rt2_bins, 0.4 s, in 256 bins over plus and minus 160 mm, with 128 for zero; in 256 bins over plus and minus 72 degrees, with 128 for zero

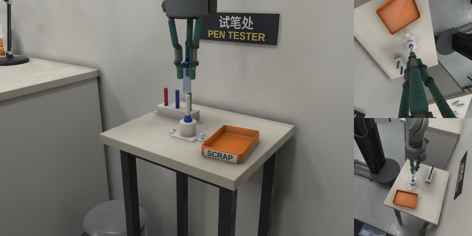R 558 -394 172, 0 0 -100, -92 -39 0, 20. Camera -110 -878 362, 74 57 -35, 61 -79 -2

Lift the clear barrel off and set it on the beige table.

0 102 150 129 128 128 102 231
